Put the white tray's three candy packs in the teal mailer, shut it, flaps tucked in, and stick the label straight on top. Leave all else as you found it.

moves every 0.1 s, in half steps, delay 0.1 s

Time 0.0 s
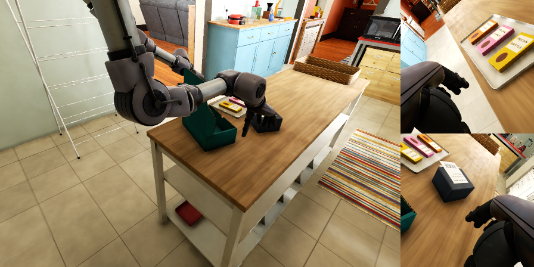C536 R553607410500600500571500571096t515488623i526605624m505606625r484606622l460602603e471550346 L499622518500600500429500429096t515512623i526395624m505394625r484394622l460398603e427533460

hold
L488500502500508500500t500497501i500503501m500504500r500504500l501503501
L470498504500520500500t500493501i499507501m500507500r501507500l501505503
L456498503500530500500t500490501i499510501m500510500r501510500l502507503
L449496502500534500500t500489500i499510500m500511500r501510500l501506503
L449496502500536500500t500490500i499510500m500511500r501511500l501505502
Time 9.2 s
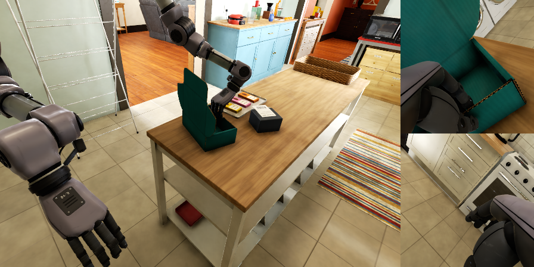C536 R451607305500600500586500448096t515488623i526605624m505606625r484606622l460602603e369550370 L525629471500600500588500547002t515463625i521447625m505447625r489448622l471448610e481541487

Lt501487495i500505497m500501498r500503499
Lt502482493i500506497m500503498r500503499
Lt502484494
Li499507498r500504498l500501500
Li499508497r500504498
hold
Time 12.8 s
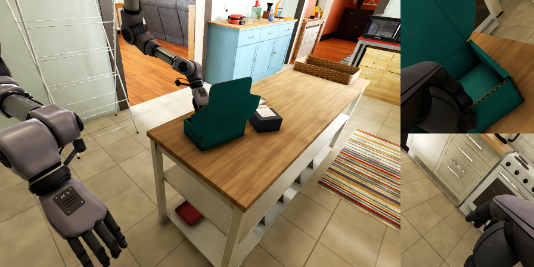C536 R451607305500600500586500448096t515488623i526605624m505606625r484606622l460602603e369550370 L502629460500600500445500584000t515461624i521447625m505447624r489448622l471450610e421549508

L495500474500468500500
L497502474502468500500
L499500474502468500500
L499500474500468500500
L500500478500472498500t502490497i500506498r500503499
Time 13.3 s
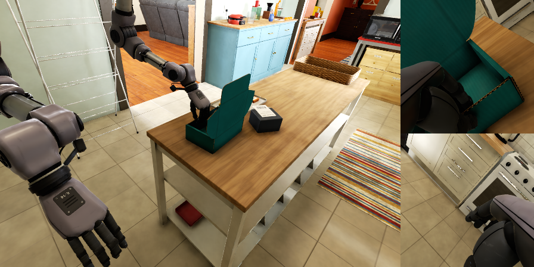C536 R451607305500600500586500448096t515488623i526605624m505606625r484606622l460602603e369550370 L501629453499600500422500563000t515461623i521447625m505447624r489448622l471450610e414550495

L499500486502484498500t501496499i500502499m500501500r500501500
Lt500501500i500499500m500499500r500499500
L502500502500498500500l500499500
Li500499500m500499500r500499500l500498500
L500500500t500500499i500499500m500498500r500498500
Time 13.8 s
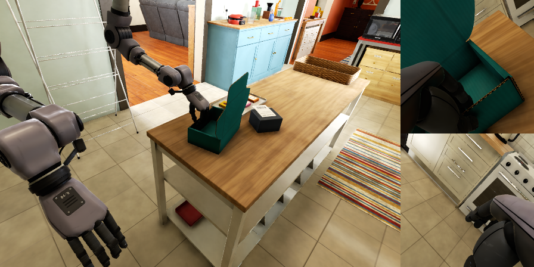C536 R451607305500600500586500448096t515488623i526605624m505606625r484606622l460602603e369550370 L502629451500600500416500554002t515463624i521446625m505446625r489447622l471449610e413550492

Lt500503500i500497500m500497500r500497500l499496500
Lt500508500i501492500m500492500r499493499l498492500
Lt500510500i501489500m500489500r499491499l498488500
Lt500507500l497487500
Lt500504501m500495501r499492501
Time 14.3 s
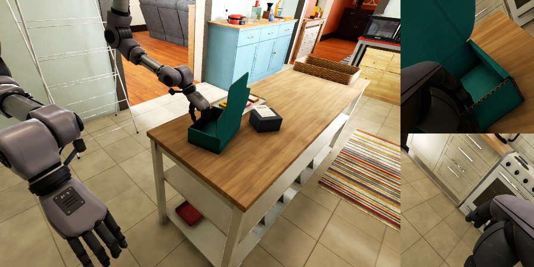C536 R451607305500600500586500448096t515488623i526605624m505606625r484606622l460602603e369550370 L501629451500600500416500554019t515470624i522437625m505437624r488439621l469439610e413550492

hold
hold
Lr500499500
hold
hold
L500486500t500503500i500497501m500497500r500497500l499498500
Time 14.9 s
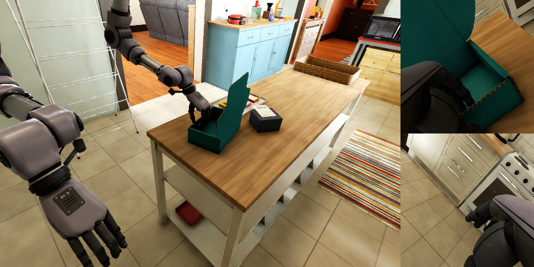C536 R451607305500600500586500448096t515488623i526605624m505606625r484606622l460602603e369550370 L501629451500600500416500554025t515473625i522434625m505434625r487433622l468432610e413550492

L500470500t500501500i500498501m500499500r500499500l500499500
L505456503500498500500t500504500i500496500m500496500r500496500l499496500
L510448510500496500500t500506500i501494500m500493500r499494500l499494500
L527458523500488500500t500510500i501491500m500490500r499490500l498491500
L540472535500482500500t500511500i501489500m500489500r499489500l498490500
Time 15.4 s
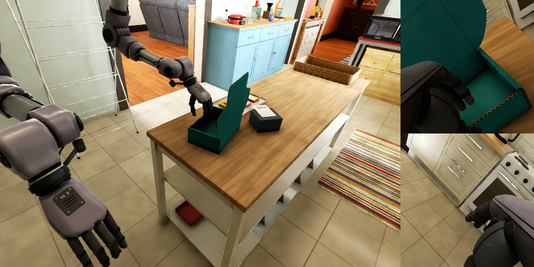C536 R451607305500600500586500448096t515488623i526605624m505606625r484606622l460602603e369550370 L503619452500600500414500552036t515478625i523428626m505428626r487427622l466427610e410549493

L537482531500482500500t500512500i501489500m500489500r499489500l498489500
L525488522500488500500t500512500i501489500m500489500r499489500l498490500
L512494510500494500500t500511500i501489500m500489500r499489500l498493499
hold
Ll499496499
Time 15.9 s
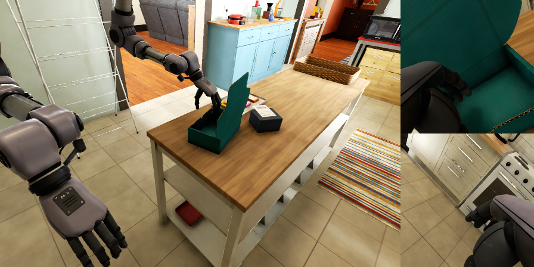C536 R451607305500600500586500448096t515488623i526605624m505606625r484606622l460602603e369550370 L510616458500600500409500541073t515497625i524410626m505409626r485409622l463412609e415550498

hold
hold
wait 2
R500498500e496510499 Le498510500
Re495516497 Le496518503
Re493520495 L498498500e496520503
